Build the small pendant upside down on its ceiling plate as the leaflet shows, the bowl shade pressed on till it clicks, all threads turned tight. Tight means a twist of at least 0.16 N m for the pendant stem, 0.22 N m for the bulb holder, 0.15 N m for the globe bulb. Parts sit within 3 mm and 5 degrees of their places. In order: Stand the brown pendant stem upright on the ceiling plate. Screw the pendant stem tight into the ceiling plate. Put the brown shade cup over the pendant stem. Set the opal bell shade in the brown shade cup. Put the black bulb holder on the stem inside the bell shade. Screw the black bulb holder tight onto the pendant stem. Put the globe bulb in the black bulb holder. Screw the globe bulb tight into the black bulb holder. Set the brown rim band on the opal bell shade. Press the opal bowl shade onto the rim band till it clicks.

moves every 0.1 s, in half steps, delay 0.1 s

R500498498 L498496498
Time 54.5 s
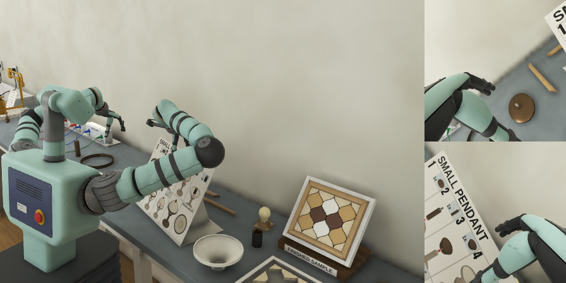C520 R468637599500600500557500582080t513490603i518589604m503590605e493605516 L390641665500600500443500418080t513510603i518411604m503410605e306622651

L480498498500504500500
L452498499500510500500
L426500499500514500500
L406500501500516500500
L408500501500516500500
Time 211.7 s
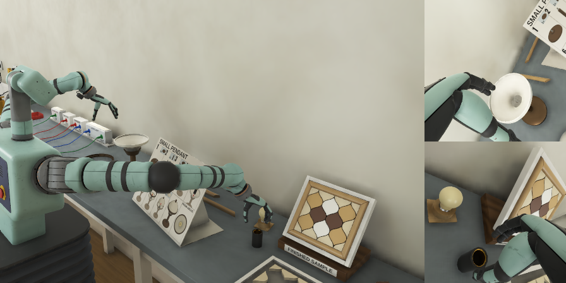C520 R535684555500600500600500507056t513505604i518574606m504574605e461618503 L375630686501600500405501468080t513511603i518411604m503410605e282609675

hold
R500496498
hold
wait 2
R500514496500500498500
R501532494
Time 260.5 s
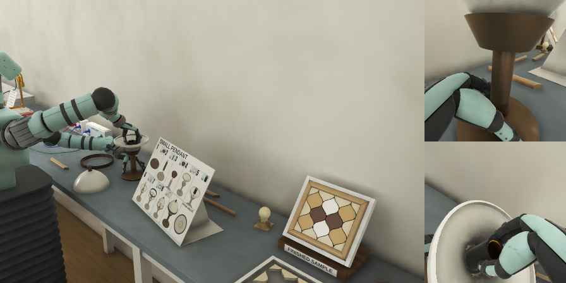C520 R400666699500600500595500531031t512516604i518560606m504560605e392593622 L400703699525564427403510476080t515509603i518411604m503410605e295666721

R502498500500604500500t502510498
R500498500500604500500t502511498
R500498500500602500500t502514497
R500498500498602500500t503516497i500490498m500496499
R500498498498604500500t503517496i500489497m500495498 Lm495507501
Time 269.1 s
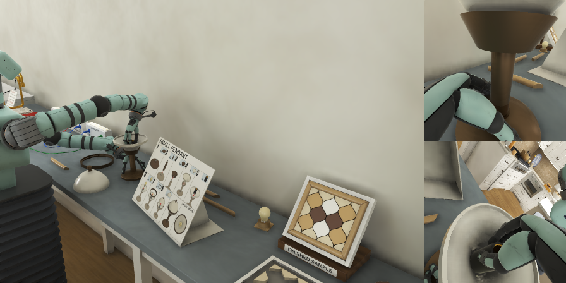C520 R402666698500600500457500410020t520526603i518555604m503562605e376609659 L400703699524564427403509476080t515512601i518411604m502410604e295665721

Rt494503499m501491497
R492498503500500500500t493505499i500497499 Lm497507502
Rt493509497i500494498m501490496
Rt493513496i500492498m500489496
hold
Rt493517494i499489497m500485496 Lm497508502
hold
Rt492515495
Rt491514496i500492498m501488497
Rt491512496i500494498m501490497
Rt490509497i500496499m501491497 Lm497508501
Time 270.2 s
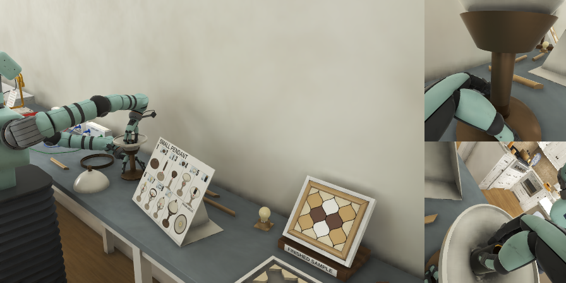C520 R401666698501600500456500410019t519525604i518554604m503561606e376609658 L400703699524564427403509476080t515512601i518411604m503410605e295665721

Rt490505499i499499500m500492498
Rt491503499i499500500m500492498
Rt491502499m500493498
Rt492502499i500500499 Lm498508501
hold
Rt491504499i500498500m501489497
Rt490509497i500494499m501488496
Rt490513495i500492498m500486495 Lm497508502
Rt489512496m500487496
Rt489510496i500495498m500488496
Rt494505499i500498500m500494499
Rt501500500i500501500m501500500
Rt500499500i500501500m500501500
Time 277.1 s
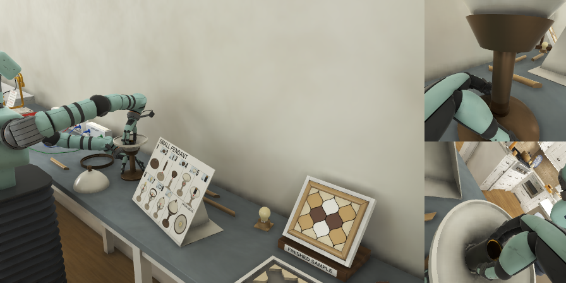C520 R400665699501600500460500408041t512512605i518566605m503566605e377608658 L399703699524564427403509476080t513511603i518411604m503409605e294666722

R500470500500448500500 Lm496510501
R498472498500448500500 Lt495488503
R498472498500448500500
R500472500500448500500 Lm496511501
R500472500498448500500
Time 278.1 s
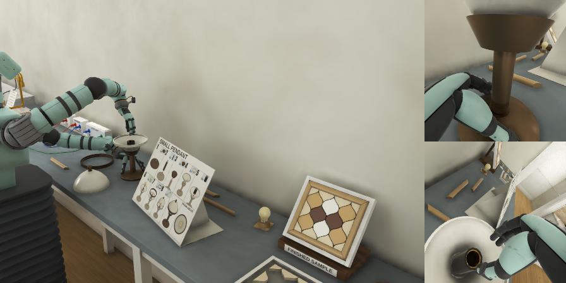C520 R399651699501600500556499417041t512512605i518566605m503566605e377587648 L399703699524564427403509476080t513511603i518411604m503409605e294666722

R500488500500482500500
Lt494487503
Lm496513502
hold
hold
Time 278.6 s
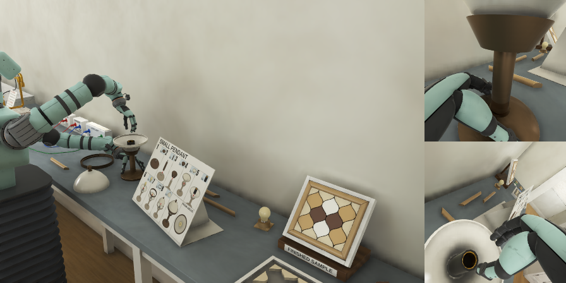C520 R399648699501600500570499428041t512512605i518566605m503566605e378584645 L399703699524564427403509476080t513511603i518411604m503409605e294666722

R504488476500480500500 L497486510
R507478453500460500500 L492466525504500504500m496513501
R508474443500450502500 L483458554517500504500t496492501
R506474441498448500500 L474454581529500507500t502504499m502496499
R502480443498448500500 L471454587541500512500t505510498m504490499e487442568
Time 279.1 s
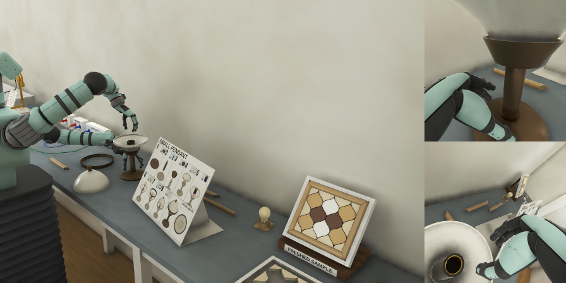C520 R401645691500600500586500448041t512512605i518566605m503566605e382579631 L398698706523569431403509476070t507499606i518411604m499422606e291664728

R503486445500448500500 L470452585550500513500t505511498m504490499
R507490447500448500500 L464448580550500513500t503508498
R507494447498448500500 L451444573546498513500m501497500
R505496447498448500500 L434444563533496511500
R505496449500448502500 L417444553521496508500m500499500
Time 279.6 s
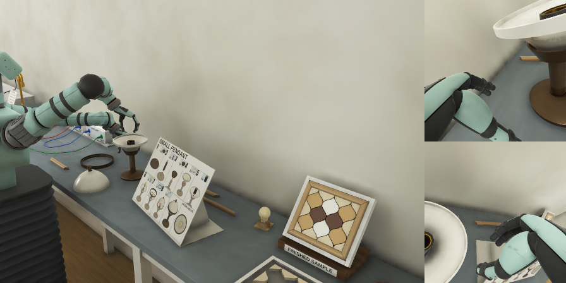C520 R403642676501600500600499498041t512512605i518566605m503566605e386577604 L388685731514593467403507479080t512510603i518411604m504411605e285648746

R505496449500448502500 L406446548513498507500
R505498449498448500500 L404446544509498507500
R505498451498452500500 L406446542507496507500
R506498457500458500500 L406446542507496507500
R501498474500474500500 L406448542509496505500
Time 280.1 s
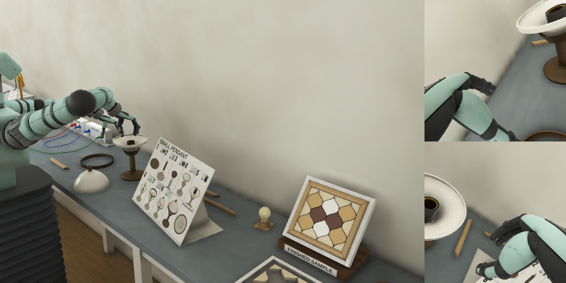C520 R405642661500600500589500546041t512512605i518566605m503566605e384586576 L363671745510598482403505475080t513511603i518411604m504410605e264638761

L406448542509496505500
L404446544507496507500
R498496502500500500500 L404446544507496507500
L406446542507496505500
L406448540507496507500
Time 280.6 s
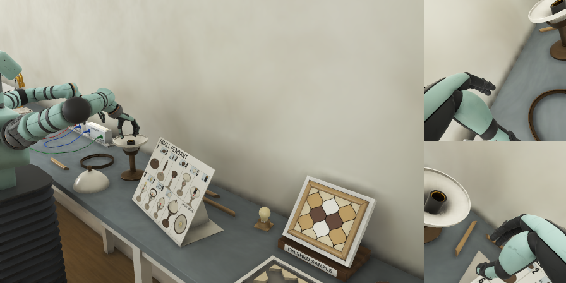C520 R406642658500600500583500556041t512512605i518566605m503566605e383589570 L337657758506599491404503471080t513511603i518411604m504410605e240625766

L407448539507498507500
L413448539507498505500
L427456532507496505500
L444466524504498504500
L469480513502500502500
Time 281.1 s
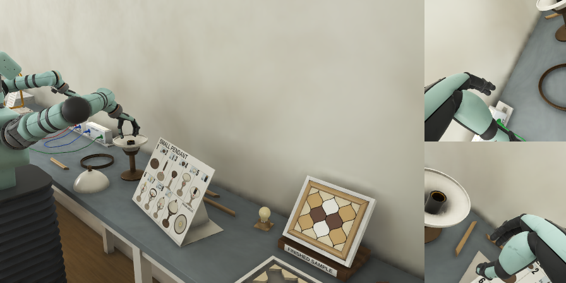C520 R405641658500600500583500556041t512512605i518566605m503566605e383589570 L313643769501600499405501467080t513511603i518411604m504410605e218612761

hold
hold
hold
hold
hold
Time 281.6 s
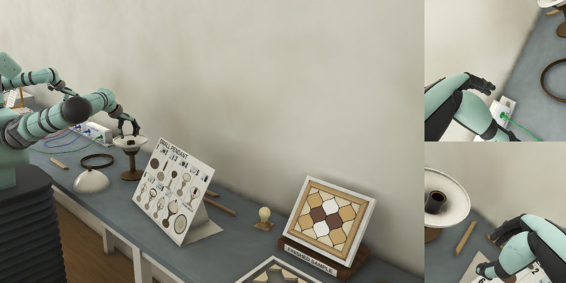C520 R406642658500600500583500556041t512512605i518566605m503566605e383589571 L310641771500600500405500467080t513511603i518411604m504410605e215611760

R496496496
hold
R498498496
hold
hold
hold
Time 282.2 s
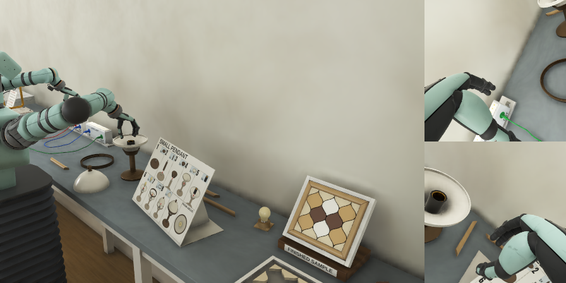C520 R405642658500600500583500556041t512512605i518566605m503566605e382589570 L310641771500600500405500467080t513511603i518411604m504410605e215611760

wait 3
B500498500
B499493500
B499486500
B498478500
B497471500
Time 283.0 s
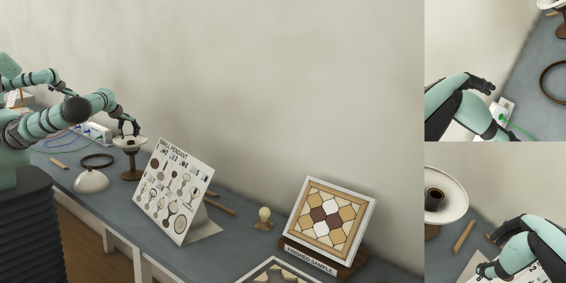C520 R407641656501600499583500556041t512512605i518566605m503566605e384589568 L312642769501600500405501467080t513511603i518411604m504410605e217611758

B497465500
L501496494 B496459500
B496453500
B495448500
B495444500
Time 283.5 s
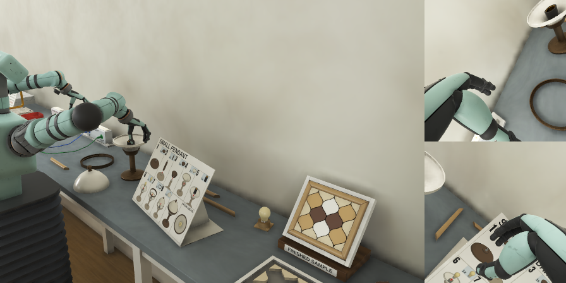C520 R422641637501600500583500556041t512512605i518566605m503566605e397589551 L326642750500600500405500467080t513511603i518411604m504410605e230611741

B494440500
B494436500
B494434501
B494432501
B494431500
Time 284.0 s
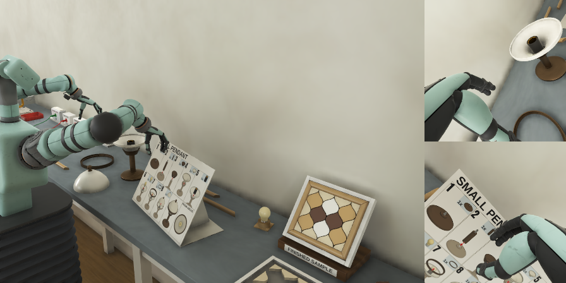C520 R444641610500600500583500556041t512512605i518566605m503566605e419589524 L348641722500600500406500467080t513511603i518411604m504410605e251611714

B494430500
B493431500
B493432500
B494433500
B494436500
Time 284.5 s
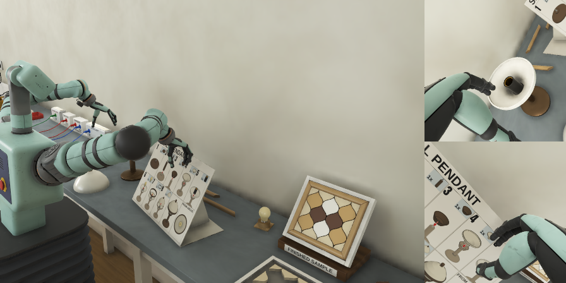C520 R468642579500600500583500556041t512512605i518566605m503566605e443589494 L373641692500600500406500467080t513511603i518411604m504410605e275611684

B494440500
B495444500
B496448500
B496453500
B496459500
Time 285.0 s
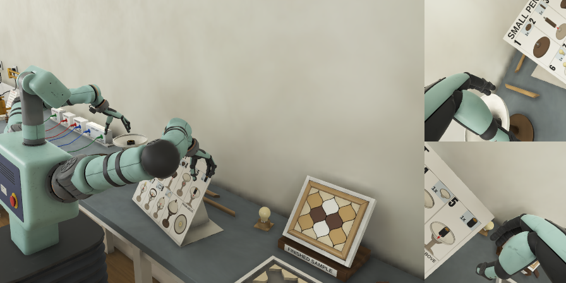C520 R489642554500600500583500556041t512512605i518566605m503566605e464589468 L393641666500600500406500467080t513511603i518411604m504410605e296611658

B497465500
B497471500
B498478500
B499486500
B499493500
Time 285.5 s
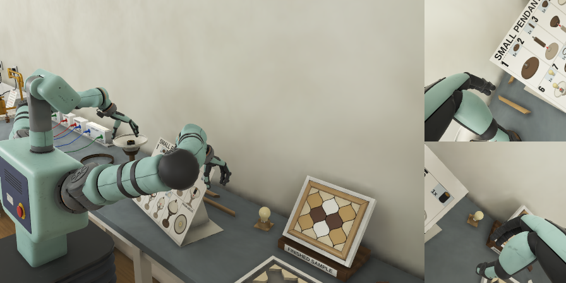C520 R499642540500600500583500556041t512512605i518566605m503566605e476589454 L404641653500600501406500467080t513511603i518411604m504410605e308611643

hold
hold
hold
hold
R502498496
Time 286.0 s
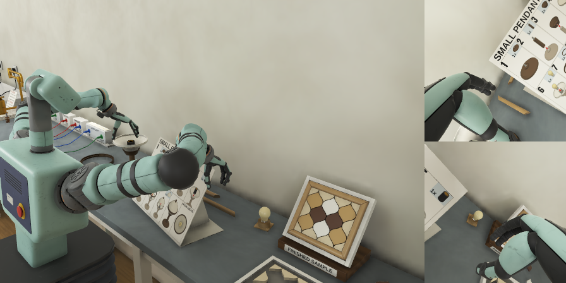C520 R499641541501600500583500556041t512512605i518566605m503566605e477589452 L403642653500600500406500467080t513511603i518411604m504410605e309611642

hold
hold
hold
hold
hold
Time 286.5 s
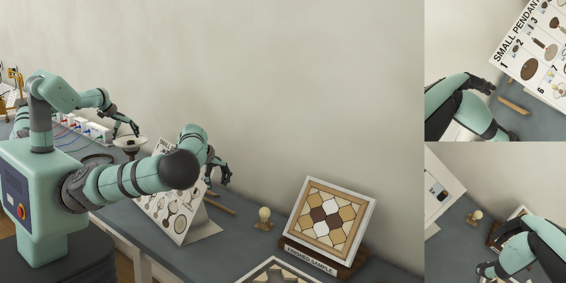C520 R500641540500600500583500556041t512512605i518566605m503566605e477589452 L404641653500600500406500467080t513511603i518411604m504410605e309611642

hold
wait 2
R498496498e500508500 L498496498e502506502
Re500514500 Le504510504
R500498498 L498498498
hold
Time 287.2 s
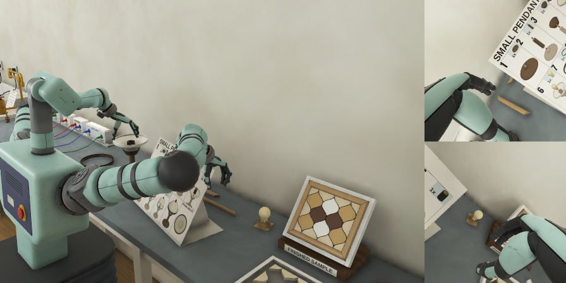C520 R499642540500600500583500556041t512512605i518566605m503566605e477591452 L404642653500600500405500467080t513511603i518411604m504410605e309612642

R498496498
hold
hold
hold
hold
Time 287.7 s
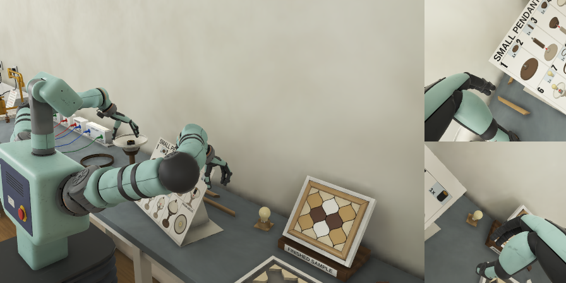C520 R500641540500600500583500556041t512512605i518566605m503566605e477591452 L403641653500600500406500467080t513511603i518411604m504410605e309612642

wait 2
R516496518500502500500t501498500i500502500m500502500
R538496540500504500500t501492500i500508500m500508500
R556496561500506500500t500490500i500510500m500510500 L500498500
R568496572500506500500
R572498577502506498500
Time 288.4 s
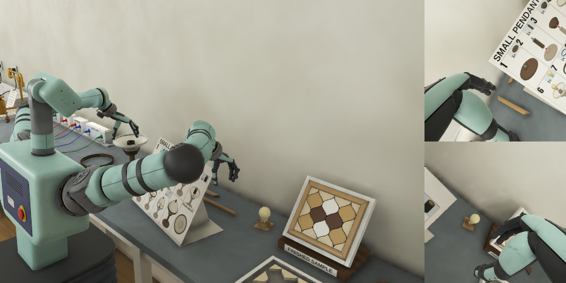C520 R507641548500600499584501554053t513507605i518572605m503573606e480588462 L404641653500600500406500467080t513511603i518411604m504410605e309612642

R574500579502508498500
R572512577502508498500
R570528575502508498500
R565546570502506498500
R561564562502506498500
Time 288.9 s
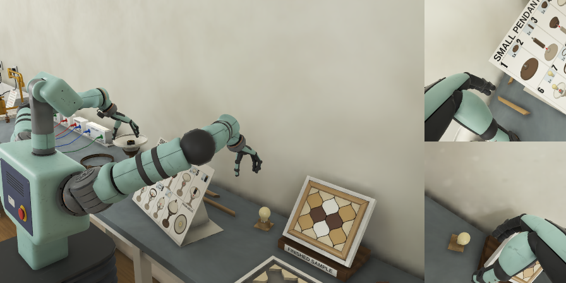C520 R528645570499600499588501548061t512502605i518576605m503576605e486589488 L404641653500600500406500467080t513511603i518411604m504410605e309612642

R551580551502506498500
R542588542502506498500
R536590535
R531588531502504498500
R525572526
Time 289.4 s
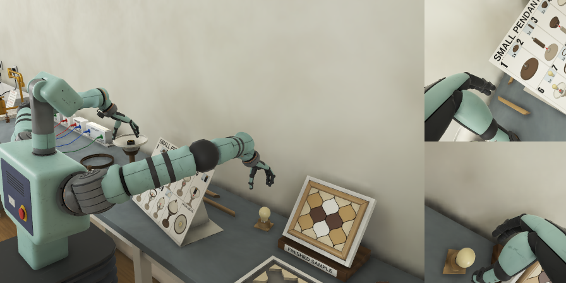C520 R542667585499600499590501544061t512502605i518576605m503576605e489606509 L404641653500600500406500467080t513511603i518411604m504410605e309612642

R518552518502502498500
R509528507
hold
hold
hold
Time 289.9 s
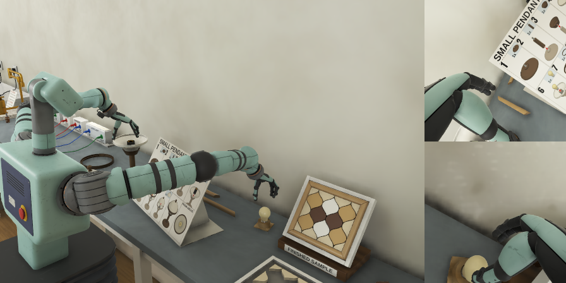C520 R546679590499600500591500542061t512502605i518576605m503576605e487616517 L404641653500600500406500467080t513511603i518411604m504410605e309612642

hold
hold
R500498498
hold
hold
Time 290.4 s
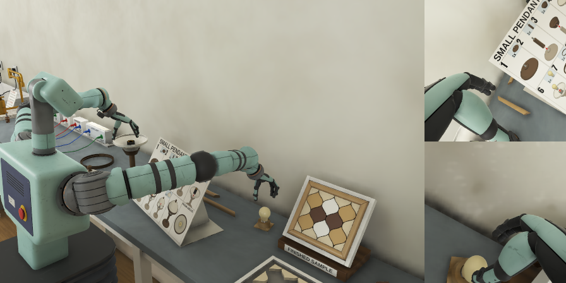C520 R546679590500600500591500542061t512502605i518576605m503576605e487616517 L404641653500600500406500467080t513511603i518411604m504410605e309612642

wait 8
R499498494
R500496480
R501496468500502498500
R501496474
hold
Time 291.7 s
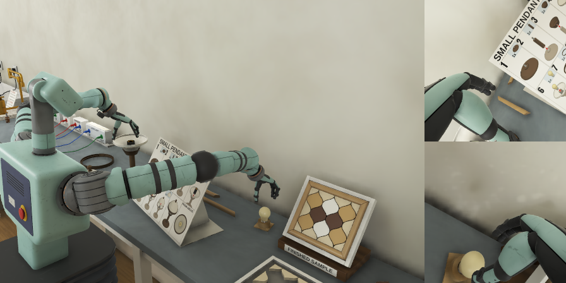C520 R547679586500600500591500541061t512502605i518576605m503576605e489615514 L404642653500600500406500467080t513511603i518411604m504410605e309612642

hold
hold
hold
hold
hold
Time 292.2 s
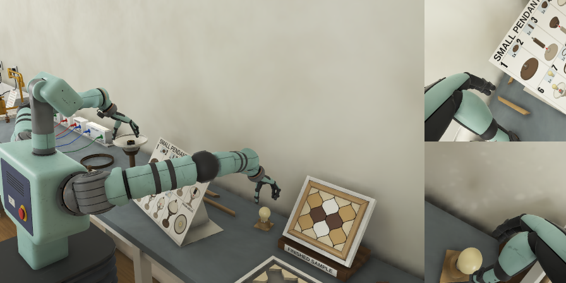C520 R547679585501600500591499541061t512502605i518576605m503576605e489615513 L404641653500600500406500467080t513511603i518411604m504410605e309612642

hold
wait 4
R496516498498500502500
R496536498
R496548500500498500500
R498550498
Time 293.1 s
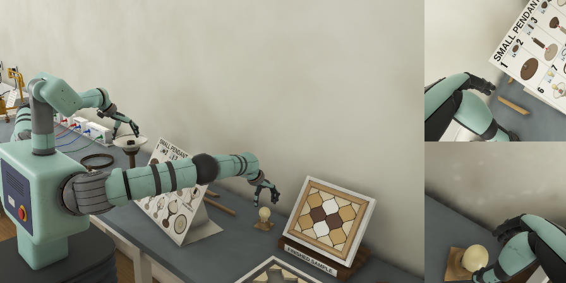C520 R547685585499600499591501541061t512502605i518576605m503576605e489617514 L404641653500600500406500467080t513511603i518411604m504410605e309612642

R498544498
R498532496
R498514496
hold
hold
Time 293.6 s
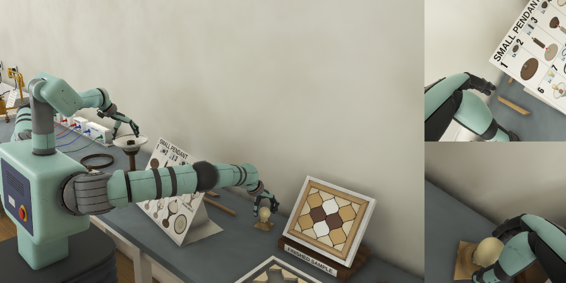C520 R547694585500600499591501542061t512502605i518576605m503576605e488624516 L404641653500600500406500467080t513511603i518411604m504410605e309612642

hold
hold
hold
R498498496
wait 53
Rt500501500i500497500m500497500
Rt500506500i500491500m500492500
Rt500510500i500488500m500488500
Rt500510500i500493500m500489500
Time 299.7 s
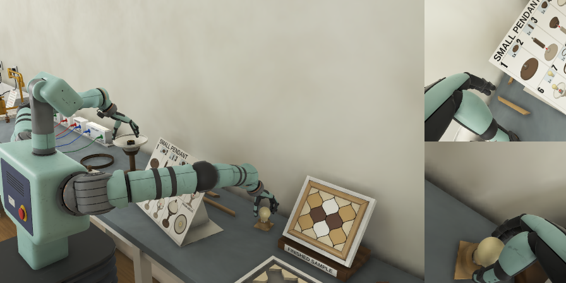C520 R546694585500600499591501542053t512505605i518571605m503572605e488624516 L404641653500600500406500467080t513511603i518411604m504410605e309612642

Rt500509500i500495500m500495500
Rt501502500i500496500
Rt501515497i499487498m501494498
Rt503529491i499478494m501488496
R498492498
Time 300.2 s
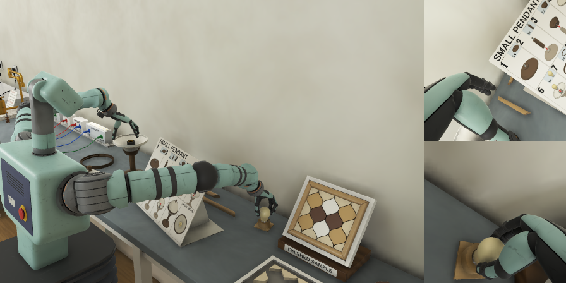C520 R546694585500600499591501542036t513514605i518562605m503563605e488624516 L404641653500600500406500467080t513511603i518411604m504410605e309612642

R498474498t502524494i499482496m500489498
R498452498t501518496i499486497m500491499
R498424496t500513498i499489498m500493499
R497404494t500509499i500492499m500495499
R493394493t500507499i500494499m500496499
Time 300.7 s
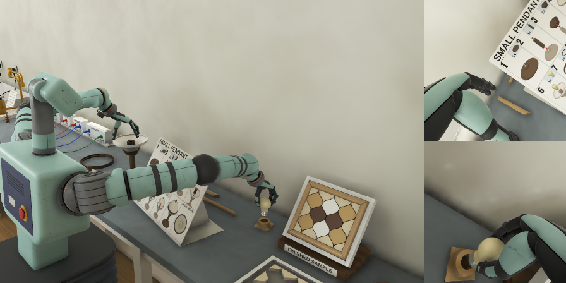C520 R547682585500600499591500542035t513514605i518561605m503562605e489618514 L404641653500600500406500467080t513511603i518411604m504410605e309612642

R487390487t500506499i500496499m500497499
R478390478t500505499i500497499m500498499
R471394471t500504500
R468400465t500503500i500498500
R468406465t500504500i500497500
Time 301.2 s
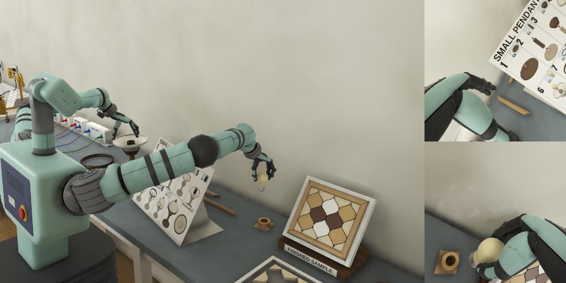C520 R541653581500600500591500542037t513512604i518561605m503562605e488599505 L404641653500600500406500467080t513511603i518411604m504410605e309612642

R473424471t500507499i500496500
R480444478t500508499
R489470489t500506499
R496490496t500505500i499497499
Rt500503500m501498500
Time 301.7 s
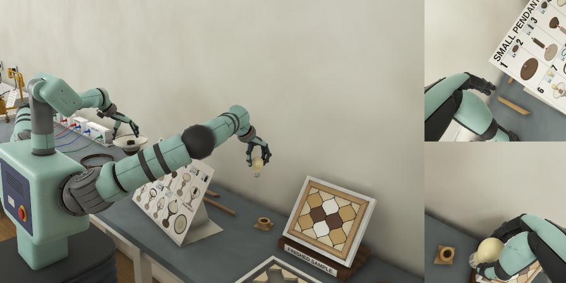C520 R536638575500600500591500542036t512513604i518561606m503562605e486589496 L404641653500600500406500467080t513511603i518411604m504410605e309612642

Ri499498499
Ri500497500
Rt500507500
Rt500508499i500496499
Rt500507499i500496499
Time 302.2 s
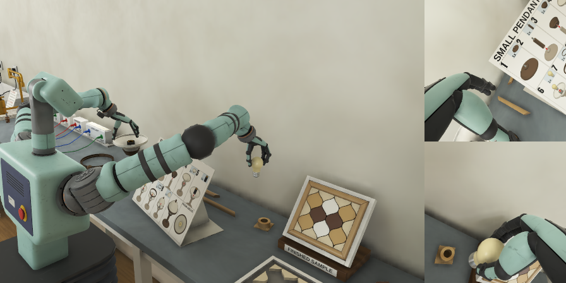C520 R536638575500600499591501542037t512512605i518561606m504562605e486589496 L404641653500600500406500467080t513511603i518411604m504410605e309612642

Rt500505499i500497499
Rt500503500
hold
Rt500506500
Rt501507499m500497499
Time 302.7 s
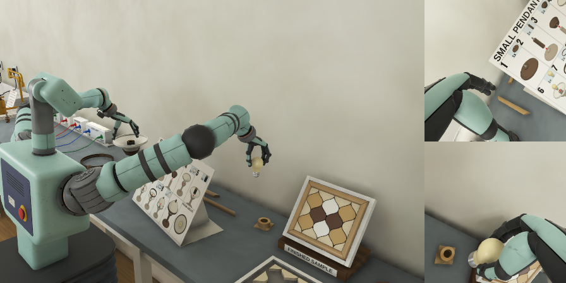C520 R536638575500600499591501542037t512512605i518561605m504562605e486589496 L404641653500600500406500467080t513511603i518411604m504410605e309612642

hold
Rt501505500
R498488496t500505500m500498500 L498490498
R498480496t500507500i499496500e502498502 L498480498e504496502
R500480498e504502504 L498480498e506494501
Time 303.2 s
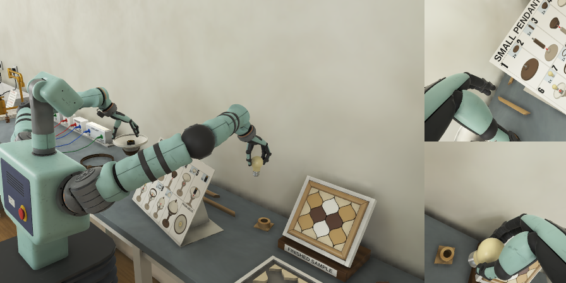C520 R536637575500600499591500542037t513512605i518561605m504562605e486589496 L404640653500600500406500467080t513511603i518411604m504410605e309611642

R500490498t500505499e505506508
Rt500504499i500497499e505512506 L500500496
Rt500503499
R500498498t500502500
Ri500498500
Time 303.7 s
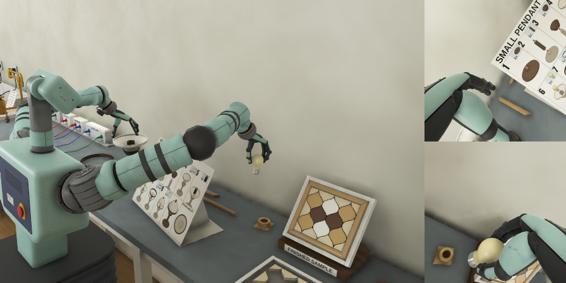C520 R536635575500600499591501542037t513512604i518561605m504562606e486590496 L404639653500600500406500467080t513511603i518411604m504410605e309611642

Rt500505500 L498496498
Rt501508499i500496499m500498499
Ri500496499
Rt500505499i500497499
Rt500504500 B500503500
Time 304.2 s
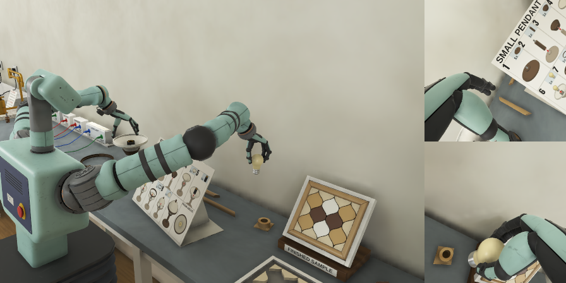C520 R536635575500600499591500542036t513513604i518561605m503562605e486590496 L404639653500600500406500467080t513511603i518411604m504410605e309611642

Rt500506500 B501509500
Rt500508500i499496500 B502516500
Rt500509499m500497499 B502523500
Rt500507499 B502531500
Rt500505499i500496499 B503538500
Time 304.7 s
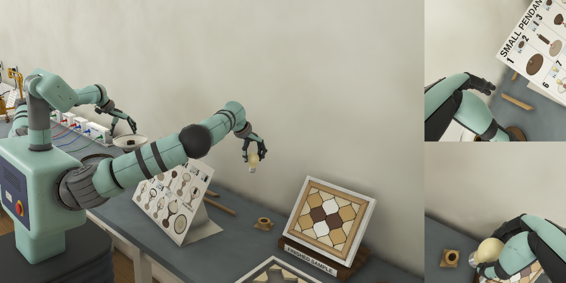C520 R532636581499600500591501542036t513513605i518561605m503562605e482590501 L399639659500600500406500467080t513511603i518411604m504410605e305611647

Rt500503500i500497500m500498500 B504543500
Rt500503500 B504548500
B504553499
Rt500503500 B505558499
Ri500498500 B505562500
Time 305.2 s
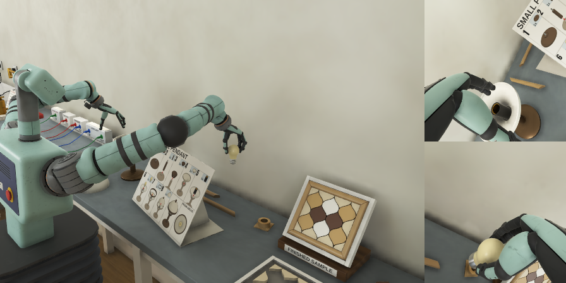C520 R514636602500600499591501542037t512512605i518561606m503562606e466590520 L382639680500600500405500467080t513511603i518411604m504410605e289611667

Rt500503500 B505565500
Rt500503500 B506567500
Rt500502500i500499499 B506568500
B506569500
B506570500
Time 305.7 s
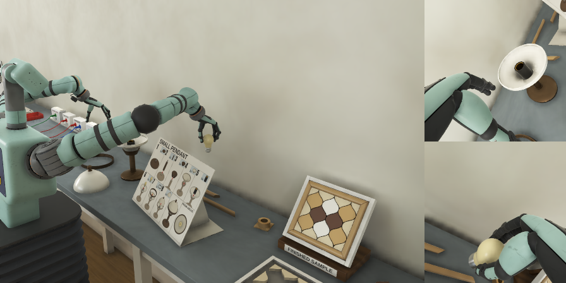C520 R490635631500600499591501542037t512511605i518561606m503562606e443590549 L358639709500600500405500467080t513511603i518411604m504410605e266611695

Rt501504500 B506569500
Rt501508499i499497499 B506566499
Rt501509499i499496499m500498499 B505564499
B505561500
Rt500506500 B505557500
